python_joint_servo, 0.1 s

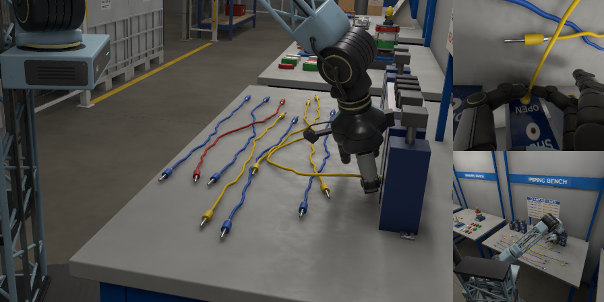R joints 56 55 28 87 0 36 -123, 745 -401 873, 32 23 -92, 9 96 27, 6, tips 0 -16 156, 30 95 177, 0 14 159, -30 96 176. Torso joints 522. Base. Camera 368 -1426 1293, 9 94 -33, 100 -8 4
arm.servo_j([0.972, 0.958, 0.481, 1.511, 0.006, 0.630, -2.145])
arm.gripper.move(0.006)
arm.move_thumb(0.000, -0.016, 0.156)
arm.move_index(0.030, 0.095, 0.177)
arm.move_middle(0.000, 0.014, 0.159)
arm.move_ring(-0.030, 0.096, 0.176)
torso.move(0.522)
base.move(0.000, 0.000, 0.000)

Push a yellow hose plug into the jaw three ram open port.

arm.servo_j([0.963, 0.964, 0.478, 1.494, 0.005, 0.639, -2.140])
arm.gripper.move(0.000)
arm.move_thumb(0.000, -0.002, 0.148)
arm.move_index(0.030, 0.094, 0.177)
arm.move_middle(0.000, -0.012, 0.143)
arm.move_ring(-0.030, 0.095, 0.176)
